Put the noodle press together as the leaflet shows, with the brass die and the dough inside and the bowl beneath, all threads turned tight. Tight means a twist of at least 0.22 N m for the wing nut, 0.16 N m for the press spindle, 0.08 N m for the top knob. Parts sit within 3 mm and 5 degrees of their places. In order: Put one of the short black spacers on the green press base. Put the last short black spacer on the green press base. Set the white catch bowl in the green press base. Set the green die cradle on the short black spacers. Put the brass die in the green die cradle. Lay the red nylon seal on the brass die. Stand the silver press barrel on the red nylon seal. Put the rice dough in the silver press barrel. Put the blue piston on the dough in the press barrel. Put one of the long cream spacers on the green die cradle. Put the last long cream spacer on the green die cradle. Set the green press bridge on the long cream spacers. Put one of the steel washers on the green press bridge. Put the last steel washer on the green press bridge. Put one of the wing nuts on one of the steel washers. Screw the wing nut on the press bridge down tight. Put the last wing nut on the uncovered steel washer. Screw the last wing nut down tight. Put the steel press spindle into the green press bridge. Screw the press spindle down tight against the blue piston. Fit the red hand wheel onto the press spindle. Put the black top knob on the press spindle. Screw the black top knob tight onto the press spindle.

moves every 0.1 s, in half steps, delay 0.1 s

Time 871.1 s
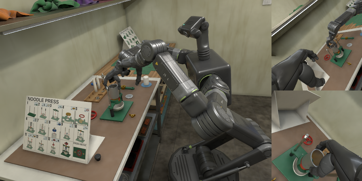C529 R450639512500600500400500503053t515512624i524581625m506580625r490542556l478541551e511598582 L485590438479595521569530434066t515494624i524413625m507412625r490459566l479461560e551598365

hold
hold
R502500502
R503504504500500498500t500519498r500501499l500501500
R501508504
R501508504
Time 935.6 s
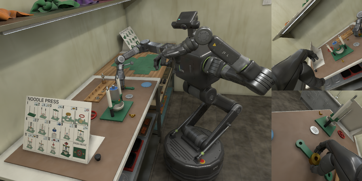C529 R455679592500600500497500400042t515518625i523576626m506574626r490540566l478539560e509618667 L527589454471596507593530478066t515494624i524413625m507412625r490459566l479461560e620599423

Rt500505500i500493500m500494500
Rt500505500i500493500m500494500
Rt500500499i500493499m500499499
Rt500506499i500496499m500496499
Rt501515497i499494498m500494497r500501498l501501498
Rt502521495i499492498m500491497r500500497
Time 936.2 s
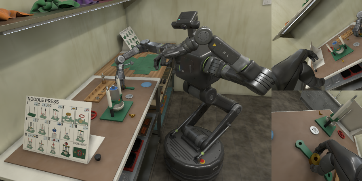C529 R455679592500600500497500400033t515520625i524568626m506569626r490540566l478539560e509618667 L527589454471596507593530478066t515494624i524413625m507412625r490459566l479461560e620599423

Rt502517496i499493498m500494497l501500497
Rm500494498r500500497l500500497
R502496500t501515497r500500497
Rl500500498
Rr500500497l501501498
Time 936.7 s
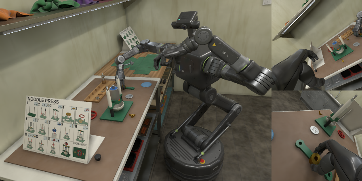C529 R455679592500600500497500400032t515522624i524568626m506569625r491540561l479540555e509618667 L527589454471596507593530478066t515494624i524413625m507412625r490459566l479461560e620599423

hold
Rr499501497l500501498
R499486496500502500500
R497466490500508500500
R489442477500518500500t502516497i499492498m500493498r500501499l500501498
R480424460500530500500t502517496i499491498m500492498
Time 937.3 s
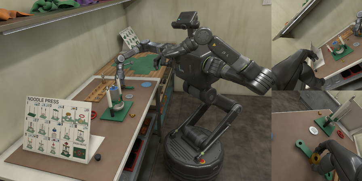C529 R454676591500600500495500400031t515522624i524568626m506569625r490541557l479541552e509618667 L527589454471596507593530478066t515494624i524413625m507412625r490459566l479461560e620599423

R474416445500538500500t502519495i499490497m500491497r500501499
R471416439500540502500t502521494i498489497m500490496r500501499
R469418440500540502500e459484465
R469418440500540500500r500501499
R469418440500542500500i499489497m500491497
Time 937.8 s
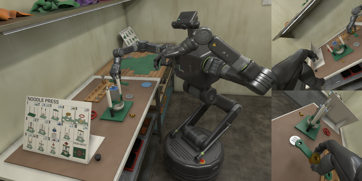C529 R447657579500600500464500407031t515523624i524568626m506568625r490542556l478542551e502616662 L527589454471596507593530478066t515494624i524413625m507412625r490459566l479461560e620599423

R471422437500542500500
R469420438500540502500
R467420438500540502500
R469420438500540500500e456458429
R473422437500540500500
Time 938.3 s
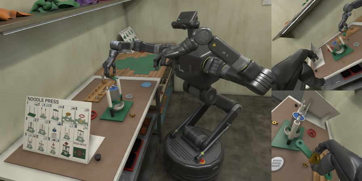C529 R439637563500600501433500426031t515523624i524568626m506568625r490543556l478542551e490610647 L527590454471596507593530478066t515494624i524413625m507412625r490459566l479461560e620598423

R485428431500540502500
R499436421500540502500
R515448415500540502500
R528458411500540500500
R538466410500540500500e486454401
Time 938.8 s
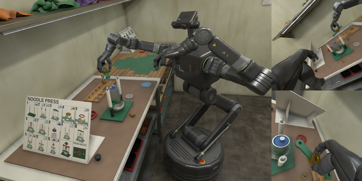C529 R436620543500600500411500454031t515523624i524568626m506568625r490543556l478542551e481599625 L527590454471596507593530478066t515494624i524413625m507412625r490459566l479461560e621598423

R542470409500542502500e495452394
R544476409500542502500e501460389
R544484409500540500500e509466386
R536496422498534500500
R525514448500526502500
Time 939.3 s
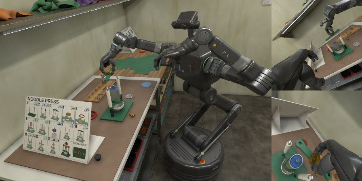C529 R446615519500600500401500489031t515523624i524568626m506568625r490543556l478542551e480588598 L527590454471596507593530478066t515494624i524413625m507412625r490459566l479461560e621598423

R515520474500516500500
R507512493500508500500
R502500502498502500500t503521495
hold
hold
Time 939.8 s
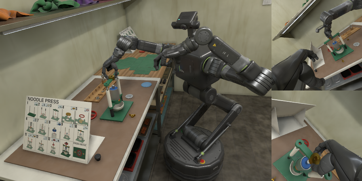C529 R450618511500600500400500503031t515523624i524568626m506568625r490543556l478542551e481588588 L527590454471596507593530478066t515494624i524413625m507412625r490459566l479461560e621598423

hold
hold
R501496504
R501496506
R501496506
hold
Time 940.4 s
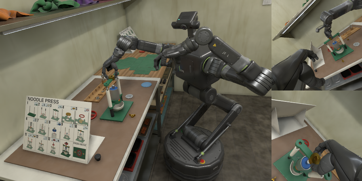C529 R450618511500600500400500503031t516523624i524568626m506568625r490543556l478542551e481588588 L527590454471595507593530478066t515494624i524413625m507412625r490459566l479461560e621599423

hold
hold
R501500504
R501506504502502500500
R501508506
R501508504
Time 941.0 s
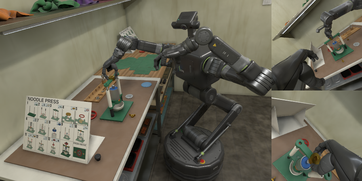C529 R450619512500600501400500503031t516523624i524568626m506568625r490543556l478542551e481588588 L527590454471595507593530478066t515494624i524413625m507412625r490459566l479461560e621599423

R501508504
R503508504
R503506504
hold
R500498502
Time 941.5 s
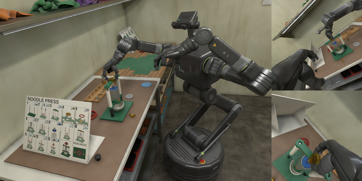C529 R450622512500600501400500504031t516523624i524568626m506568625r490543556l478542551e480590589 L527590454471595507593530478066t515494624i524413625m507412625r490459566l479461560e621599423

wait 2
R501498504
R503506504
R503514504
R501518504
R501516504t502516497i498491498m500493498
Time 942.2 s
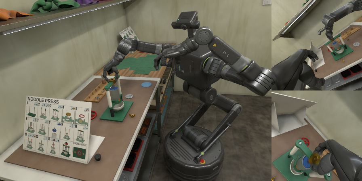C529 R450624512500600501400500504031t516523624i524568626m506568625r490543556l478542551e480591589 L527590454471595507593530478066t515494624i524413625m507412625r490459566l479461560e621599423

R500508502t501505499i499497499m500498499
Rt500499500i500501500m500501500
Rt500499500i500501500m500501500
R503496504t500499500i500502500m500502500
Rt500498500i500502500m500502500
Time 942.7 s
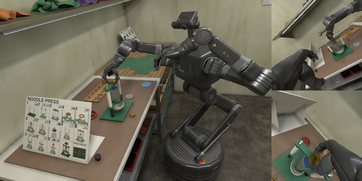C529 R450627512500600501400500504035t516520625i524570626m506570626r490543556l478542551e479592589 L527590454471595507593530478066t515494624i524413625m507412625r490459566l479461560e621599423

Rt500495500i500506500m500506500r500499501l500499501
Rt500492500i500509500m500510500r500499502
Rt500494500r500499505l500499504
Rm500504500r500499504l500499504
Rt499500500r500499507l501499506
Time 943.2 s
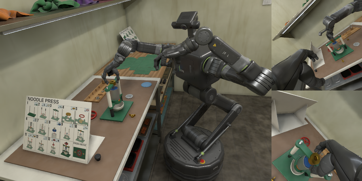C529 R450627512500600501400500504051t516514625i524579626m506580626r490542558l478541552e479592589 L527590454471595507593530478066t515494624i524413625m507412625r490459566l479461560e621599423

hold
Rr500499504l501499504
Rr500500502l500500502
Rl500500501
hold
hold
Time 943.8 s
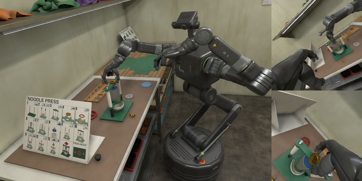C529 R450627512500600501400500504052t515513625i524580626m506580626r490540566l479539559e479592589 L527590454471595507593530478066t515494624i524413625m507412625r490459566l479461560e621599423

R499478508500502500500
R495458519500506500500e505476507
R486450548500512500500e506474527
R479458582500518500500e503476550
R473470599500522500500e506476570
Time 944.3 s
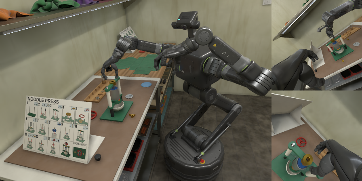C529 R448619518500600501400500510052t515513625i524580626m506580626r490540566l479539559e480589592 L527590454471595507593530478066t515494624i524413625m507412625r490459566l479461560e621599423

R470478605500524500500e510472569
R472490605500524500500e512478571
R474498605500524500500e512486569
R474506605502524500500
R474506603500522500500
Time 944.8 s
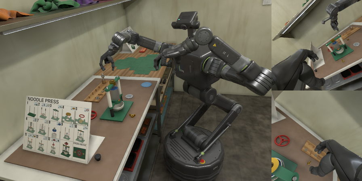C529 R440616545500600501405500531052t515513625i524580626m506580626r490540566l479539559e482584611 L527590454471595507593530478066t515494624i524413625m507412625r490459566l479461560e621599423

R478506588500516500500
R483504569500510500500
R491500538502506500500
R498498514
hold
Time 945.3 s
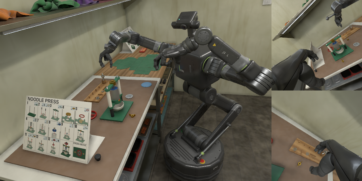C529 R435618562501600501409500541052t515513625i524580626m506580626r490540566l479539559e484587624 L527589454471596507593530478066t515494624i524413625m507412625r490459566l479461560e621599423

R502498500
hold
hold
B501501500
B506507500
B516517499
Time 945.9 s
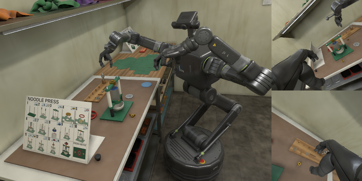C529 R435618562500600501409500541052t515513625i524580626m506580626r490540566l479539559e484587624 L527589454471596507593530478066t515494624i524413625m507412625r490459566l479461560e621599423

B526528499
B534536499
B537540499
B535538499
B528530500
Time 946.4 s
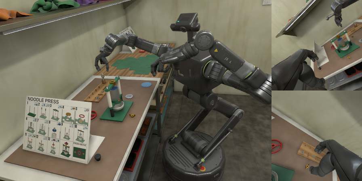C529 R430618542500600502409500541052t515513625i524580626m506580626r490540566l479539559e479587604 L522590434471595507593530478066t515494624i524413625m507412625r490459566l479461560e615599403

B518519500
hold
hold
hold
hold
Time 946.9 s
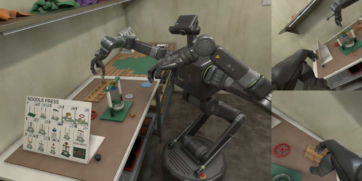C529 R427618531500600501409500542052t515513625i524580626m506580626r490540566l479539559e476587594 L519589423471595507593530477066t515494624i524413625m507412625r490459566l479461560e612598391

hold
hold
hold
hold
hold
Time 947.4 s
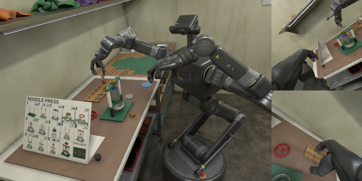C529 R427618531501600502409500541052t515513625i524580626m506580626r490540566l479539559e476587593 L518590422471596508593530477066t515494624i524413625m507412625r490459566l479461560e612599392

hold
hold
Rt500499500i499502500m500499499
Rt500493501i497509501m499486493
Rt500484500i495517500m499470477
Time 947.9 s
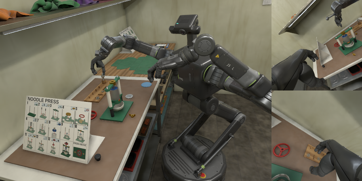C529 R427618531500600501409500542052t515513625i524581626m506580626r490540566l479539559e476587593 L519590423471595507593530477066t515494624i524413625m507412625r490459566l479461560e612599392

Rt500479499i494520499m500467459
Rt501482498i496515498m499480463
Ri496509498m500493476
Rm501498492
Rm501499494
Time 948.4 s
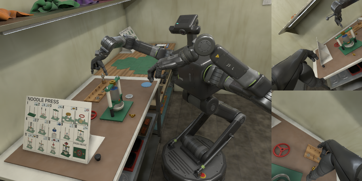C529 R427618531500600501409500542070t515490624i517605624m505544580r490540566l479539559e476587593 L519590423471595507593530477066t515494624i524413625m507412625r490459566l479461560e612599392

Rm501500496
Rt500499500
hold
hold
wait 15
R495520521t499504501i499492502
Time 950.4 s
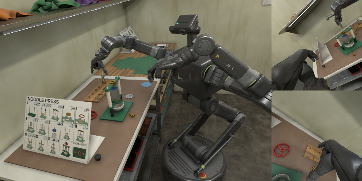C529 R427618531500600501409500542072t515488623i516606624m506543575r490540566l479539559e476587593 L519590423471595507593530477066t515494624i524413625m507412625r490459566l479461560e612599392

R486544542t499509502i499487502
R482564561500506500500t500514501i500484497
R483570567498514500500t500512500i500488494
R485578571498518500500i500490487
R487576568500520500500i501489485e512534543
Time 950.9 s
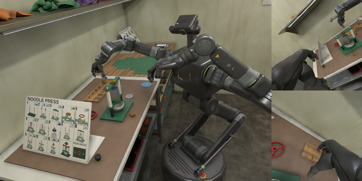C529 R424630542501600501411500546050t515500626i515587622m506543574r490540566l479539559e477594602 L519590423471595507593530477066t515494624i524413625m507412625r490459566l479461560e612599392

R487576570500520500500t500500497i501489489e513530539
R489576570500522502500t500505493i501495495
R488578572500522502500t501511485i501497499
R487574568498520500500t501511484i501497500
R485576571500520500500t501510489i500497500
